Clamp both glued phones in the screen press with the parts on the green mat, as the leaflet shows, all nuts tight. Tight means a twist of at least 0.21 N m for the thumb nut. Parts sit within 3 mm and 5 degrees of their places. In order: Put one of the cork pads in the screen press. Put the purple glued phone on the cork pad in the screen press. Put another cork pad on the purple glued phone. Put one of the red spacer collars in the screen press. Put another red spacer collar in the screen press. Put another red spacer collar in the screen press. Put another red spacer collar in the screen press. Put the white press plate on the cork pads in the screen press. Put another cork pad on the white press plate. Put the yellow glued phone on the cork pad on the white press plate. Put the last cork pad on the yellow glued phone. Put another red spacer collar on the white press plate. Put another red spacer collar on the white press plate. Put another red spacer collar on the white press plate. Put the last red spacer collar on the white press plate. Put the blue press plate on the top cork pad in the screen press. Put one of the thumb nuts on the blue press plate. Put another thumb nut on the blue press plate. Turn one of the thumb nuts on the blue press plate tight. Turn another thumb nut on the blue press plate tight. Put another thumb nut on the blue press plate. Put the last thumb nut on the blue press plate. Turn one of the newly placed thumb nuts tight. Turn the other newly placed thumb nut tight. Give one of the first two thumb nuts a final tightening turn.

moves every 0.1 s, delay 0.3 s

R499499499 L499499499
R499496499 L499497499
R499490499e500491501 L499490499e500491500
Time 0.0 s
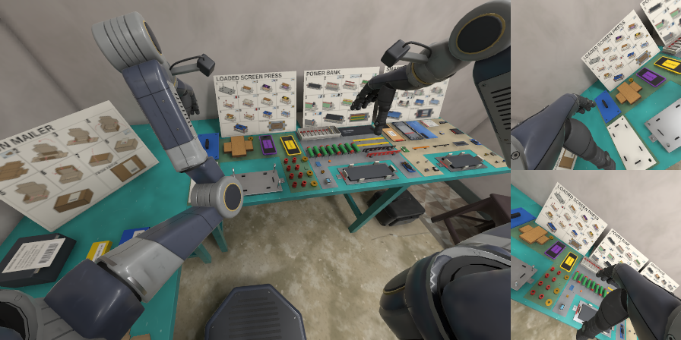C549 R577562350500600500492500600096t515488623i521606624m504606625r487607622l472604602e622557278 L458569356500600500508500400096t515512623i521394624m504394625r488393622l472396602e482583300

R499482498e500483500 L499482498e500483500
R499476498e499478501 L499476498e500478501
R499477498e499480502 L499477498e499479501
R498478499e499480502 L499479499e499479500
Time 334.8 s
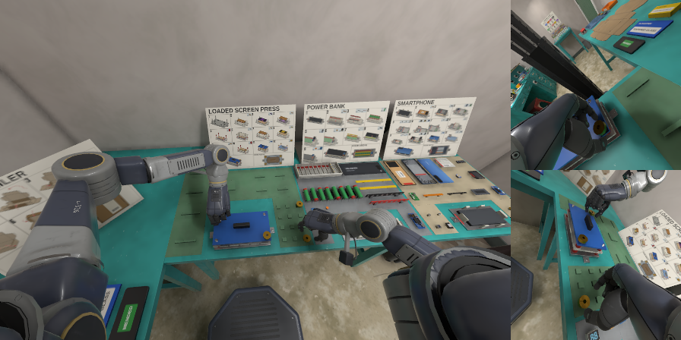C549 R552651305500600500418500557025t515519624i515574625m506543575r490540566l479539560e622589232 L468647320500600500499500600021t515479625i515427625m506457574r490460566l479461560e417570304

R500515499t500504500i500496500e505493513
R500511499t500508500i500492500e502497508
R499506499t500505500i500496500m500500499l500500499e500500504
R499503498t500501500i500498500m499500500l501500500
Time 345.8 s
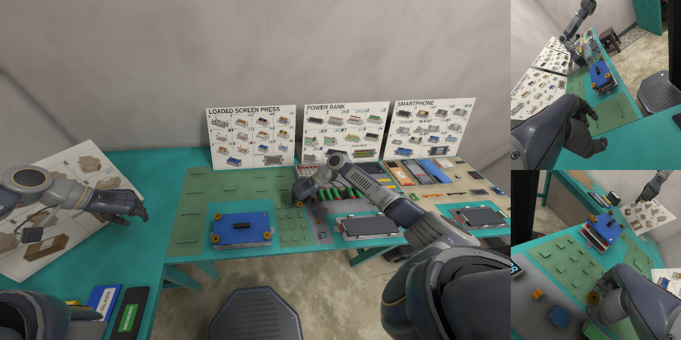C549 R551661341500600500403500474011t515528624i516565625m506543572r490540563l479539557e607598283 L411624305500600500403500474021t515479625i515428625m506457574r490460566l479461560e376555228

R486480493500492500500m500500497l500500498
R478480489500488500500
R471478486500485500500m500500497r500501498l500501498
R467476485500483500500
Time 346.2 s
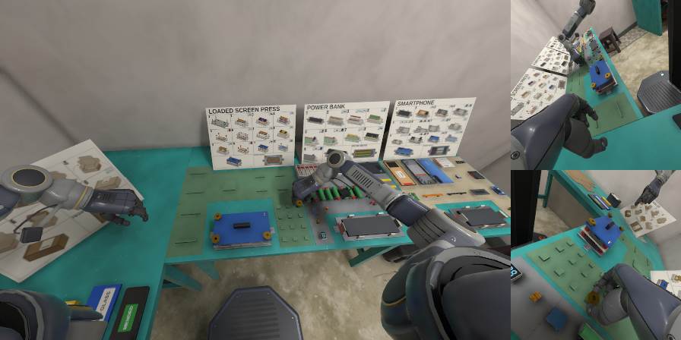C549 R550657340500600500404500472011t515528624i515565625m506543568r490540560l479540555e609595284 L411624305500600500403500474021t515479625i515428625m506457574r490460566l479461560e376555228

R466475484500483500500e487488523
R468476484500484500500m500501498r500501498l500501499e486487523
R473481486500486500500e486490520
R479486489500488501500e486493516
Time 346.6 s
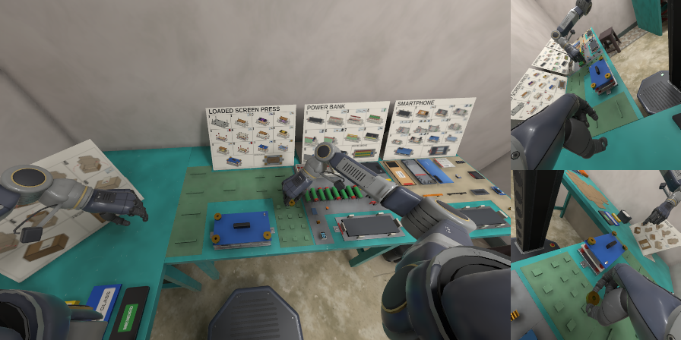C549 R538647335500600500412500452011t515528624i515565625m507543565r490541558l479541552e605592291 L411624305500600500403500474021t515479625i515428625m506457574r490460566l479461560e376555228

R485492492500492501500m500501499r499502499l500500499
R489497494500494500500
R487499493500493500500
R483500492500491500500
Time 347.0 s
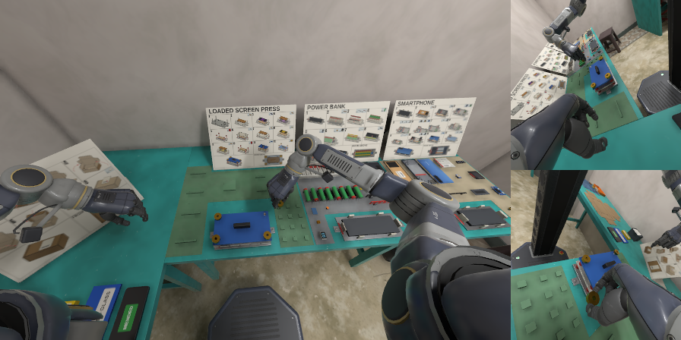C549 R526639329500600500425500434011t515528624i515565625m507544563r490542556l478542551e600588299 L411624305500600500403500474021t515479625i515428625m506457574r490460566l479461560e376555228

R479502490500489500500
R479505489500489501500
R486510492500493501500
R494513496500497500500e492502504
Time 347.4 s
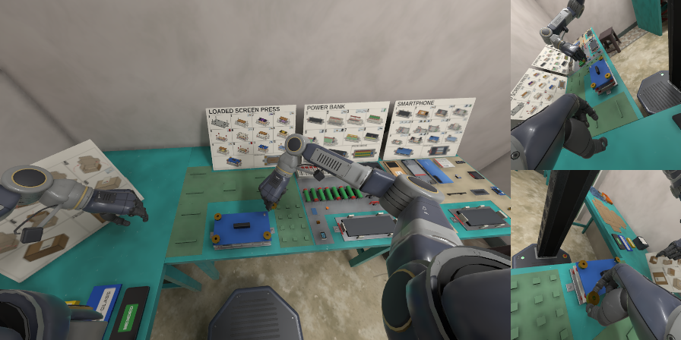C549 R519639327500600500433500426012t515528624i515565625m506545562r490543556l478542551e594587303 L411624305500600500403500474021t515479625i515428625m506457574r490460566l479461560e376555228

R499511498
R501506499
hold
hold
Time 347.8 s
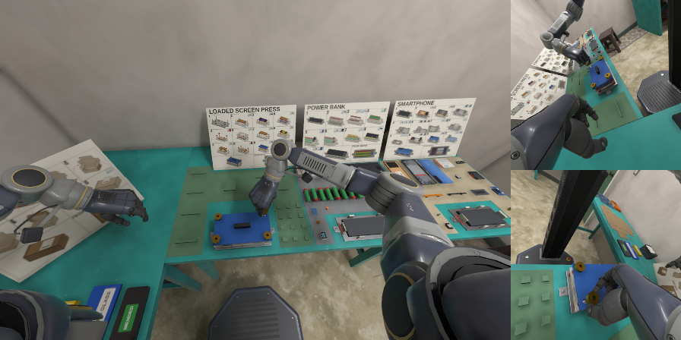C549 R512643323500600500442500418012t515528624i515565625m506545562r490543556l478542551e589589306 L412624305500600500403500474021t515479625i515428625m506457574r490460566l479461560e376555228

R501500499
hold
hold
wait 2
R502502500500499500500
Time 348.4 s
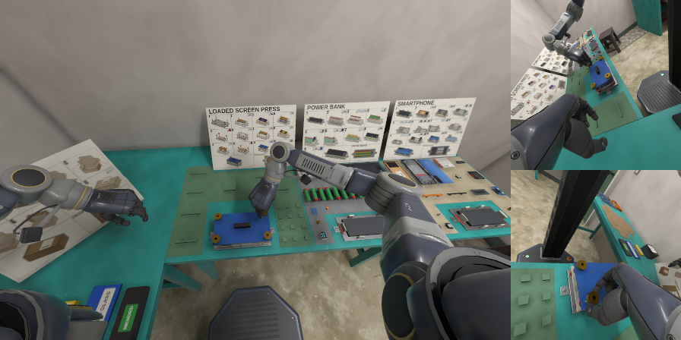C549 R512644323500600500442500418012t515528624i515565625m506545562r490543556l478542551e588589306 L411624305500600500403500474021t515479625i515428625m506457574r490460566l479461560e376555228

R502504501t500508498i501493499
R502504500t500503500i500498500
R501503499t500499500i500501500
Rt500498500i500502499
Rt500497500i500503500
Rt500496500i500504500
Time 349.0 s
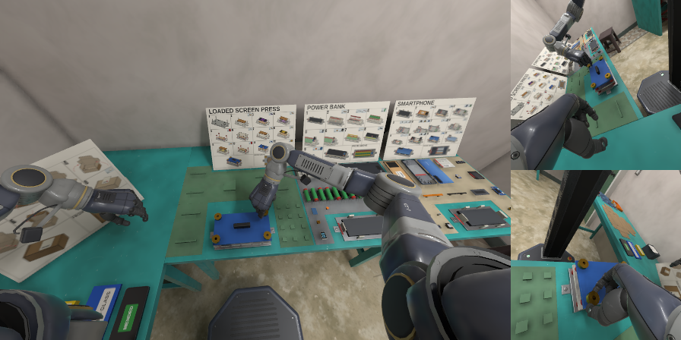C549 R513646324500600500443500418012t515528624i515566625m506545562r490543556l478542551e588590306 L411624305500600500403500474021t515479625i515428625m506457574r490460566l479461560e376555228

Ri500502500
Rt500497500i500502500m500499505r500498504l501499504
Rt500498500i500502501m500498507r500499504l500499503
Rm500499508r500498507l501498505
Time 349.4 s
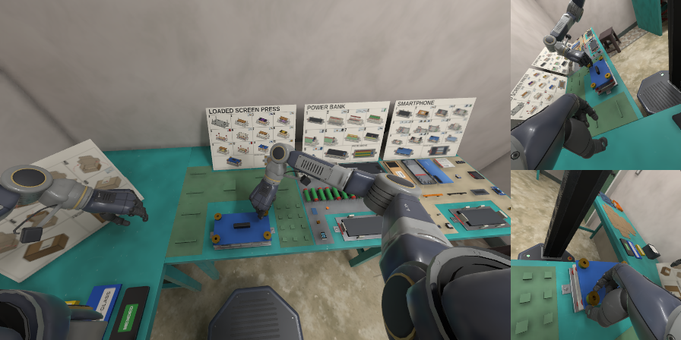C549 R513646324500600500443500418017t515525624i515569625m506545562r490543556l478542551e588590306 L411624305500600500403500474021t515479625i515428625m506457574r490460566l479461560e376555228

Rm500500506r500499504l500499503
Ri500501500m500500505r500500504l500500503
Rm500500502r500500502l500500503
Rm500500502r500500502l501500502
